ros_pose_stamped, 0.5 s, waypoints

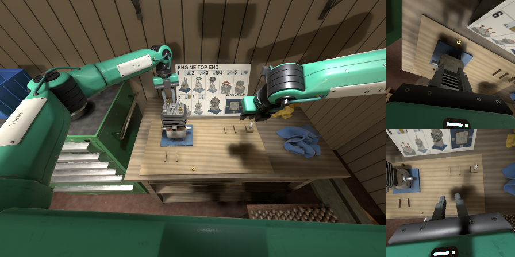R 508 -181 265, 41 7 -91, 16 -99 0, 23. L 681 143 185, -28 -9 -96, 33 -94 0, 31. Base. Head 2 50. Camera 133 3 641, 63 3 -77, 4 -100 0
right_pose: {position: {x: 0.5080, y: -0.1810, z: 0.2648}, orientation: {x: -0.975, y: -0.076, z: -0.209, w: 0.017}}
right_gripper: {position: 0.0229}
left_pose: {position: {x: 0.6806, y: 0.1428, z: 0.1853}, orientation: {x: 0.975, y: 0.165, z: -0.145, w: 0.023}}
left_gripper: {position: 0.0310}
base: {forward: 0.0000, left: 0.0000, turn_left: 0.000}
head: {pan: 0.041, tilt: 0.878}

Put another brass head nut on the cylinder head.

right_pose: {position: {x: 0.5080, y: -0.1811, z: 0.2648}, orientation: {x: -0.975, y: -0.076, z: -0.209, w: 0.017}}
left_pose: {position: {x: 0.7100, y: 0.1318, z: 0.0614}, orientation: {x: 0.976, y: 0.169, z: -0.138, w: 0.024}}
